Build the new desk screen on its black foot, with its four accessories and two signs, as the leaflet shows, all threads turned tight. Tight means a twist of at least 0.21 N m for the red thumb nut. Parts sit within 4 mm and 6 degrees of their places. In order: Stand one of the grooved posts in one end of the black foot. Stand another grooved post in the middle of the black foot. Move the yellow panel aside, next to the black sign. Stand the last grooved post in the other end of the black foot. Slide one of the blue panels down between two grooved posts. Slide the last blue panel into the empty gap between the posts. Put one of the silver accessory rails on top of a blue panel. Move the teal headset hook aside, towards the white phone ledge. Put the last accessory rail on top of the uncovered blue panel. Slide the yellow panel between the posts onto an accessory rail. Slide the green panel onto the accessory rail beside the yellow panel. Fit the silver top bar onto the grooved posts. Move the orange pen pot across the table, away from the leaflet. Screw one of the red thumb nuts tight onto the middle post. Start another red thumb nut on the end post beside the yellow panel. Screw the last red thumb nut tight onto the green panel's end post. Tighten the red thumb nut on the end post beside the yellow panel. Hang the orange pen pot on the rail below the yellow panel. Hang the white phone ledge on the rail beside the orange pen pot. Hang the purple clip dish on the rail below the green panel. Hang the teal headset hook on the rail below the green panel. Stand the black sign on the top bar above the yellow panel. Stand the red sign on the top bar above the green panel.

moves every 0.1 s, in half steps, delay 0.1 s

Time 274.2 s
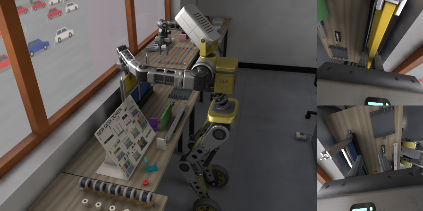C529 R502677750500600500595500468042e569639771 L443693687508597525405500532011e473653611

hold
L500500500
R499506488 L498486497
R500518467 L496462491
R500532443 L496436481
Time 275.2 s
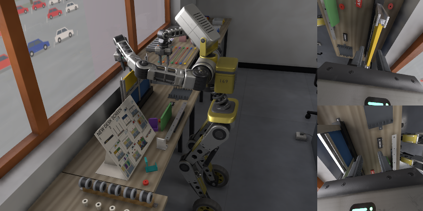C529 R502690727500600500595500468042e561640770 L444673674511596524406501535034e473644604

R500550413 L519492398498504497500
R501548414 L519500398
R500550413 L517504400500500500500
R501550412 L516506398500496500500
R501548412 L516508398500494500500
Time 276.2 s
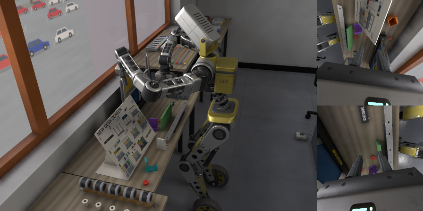C529 R502717678501600500595500468042e526644747 L452675618508596525405499533034e485650553

R501550414e450524420 L503508458
R500548413
R500542423 L500500497
R501532442
R501520464
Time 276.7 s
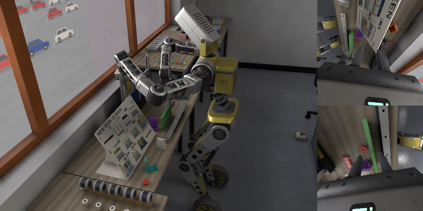C529 R502730656501600500595499468042e512652725 L453676610508596525405500532034e491652546

R499508486
hold
hold
R500500500
R500502500
R500514500
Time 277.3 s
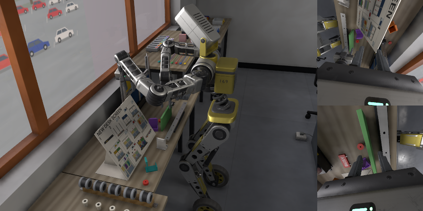C529 R502732652500600500595500468042e511654720 L453676610508596525405500532034e491652546

R500528500501502502500
R500536500
R498538501
R500538500
R500536500
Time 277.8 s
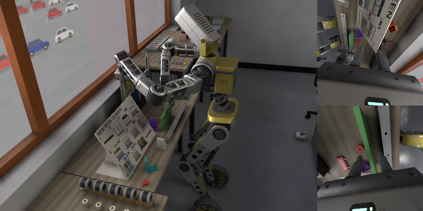C529 R502739653500600500594500467042e510658719 L453676610508596525405500532034e491652546

R500530500
R500520500
hold
R500502500
hold
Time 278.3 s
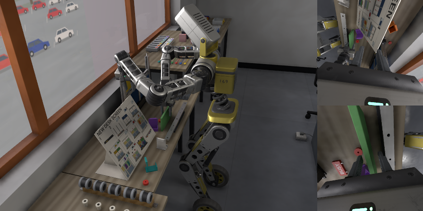C529 R502746652500600500594500467042e510662718 L453676610508596525405500532034e491652546

R500500500500500500460
R500500500500500500460
R500500500500500500475
hold
R500494500
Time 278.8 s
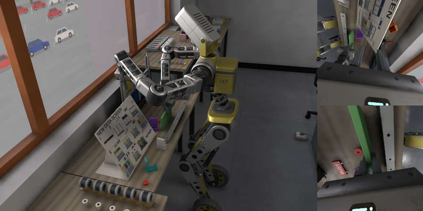C529 R502746652500600500594501467011e510662718 L453676610508596525405500532034e491652546

R500482500
R498470501
R500462500
R500460500
R500464500
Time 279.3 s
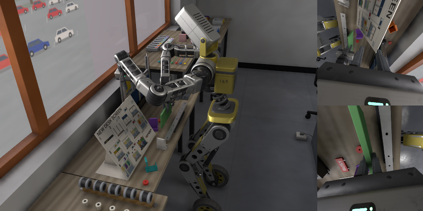C529 R502739653499600500594501467011e510659719 L453676610508596525405500532034e491652546

R500474500
R500488500
hold
hold
R501478514
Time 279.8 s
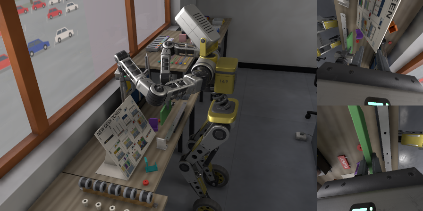C529 R502734653500600500594501467011e511655720 L453676610508596525405500532034e491652546

R501452532
R498430547
R494418555
R489412558
R484412559502500499500e537450552
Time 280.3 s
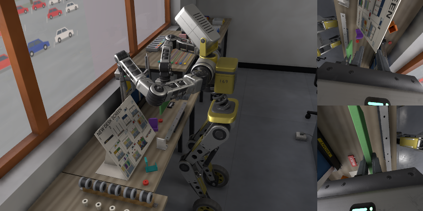C529 R501718663499600500594501467011e515647730 L453676610508596525405500532034e491652546

R480414560e538454544
R476416561502500499500e540462543
R472418563e539468538
R470420563
R468422564
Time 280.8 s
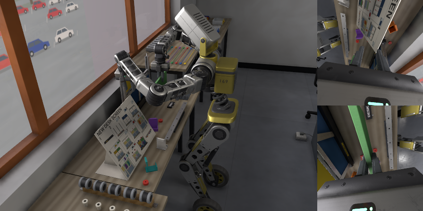C529 R495694680500600501594500467011e526636743 L453676610508596525405500532034e491652546

R466424565
R462426566
R460428567
R458432571
R455438574
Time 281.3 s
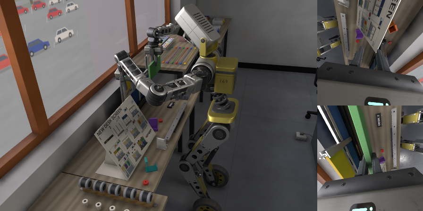C529 R485674699500600500595500467011e534631750 L453676610508596525405500532034e491652546

R453444578
R452450579e502484493
R450458583e502474486
R449468586e497482482
R447486590e487500482
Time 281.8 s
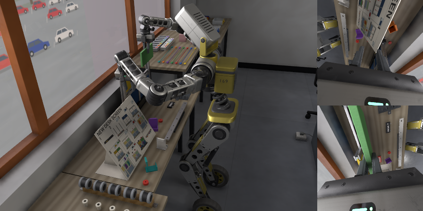C529 R472660721500600500594500467011e535626748 L453676610508596525405500532034e491652546

R450502590500500500500
R460514573
R473518550
R486514525
hold
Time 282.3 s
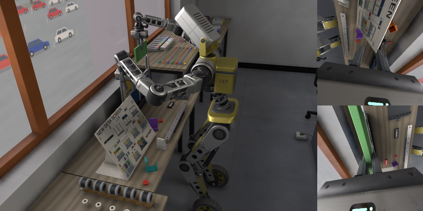C529 R462661740501600500594499467011e530628744 L453676610508596525405500532034e491652546

hold
R500500500
hold
R497508500
R497520500
R499530498
R500534500
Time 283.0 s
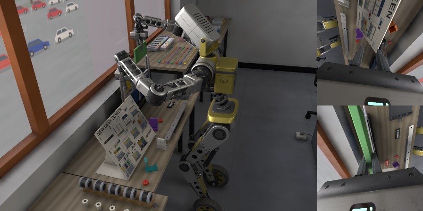C529 R461664740500600500594500467011e530630745 L453676610508596525405500532034e491652546

R500532500
R500528500
R500516500
hold
hold
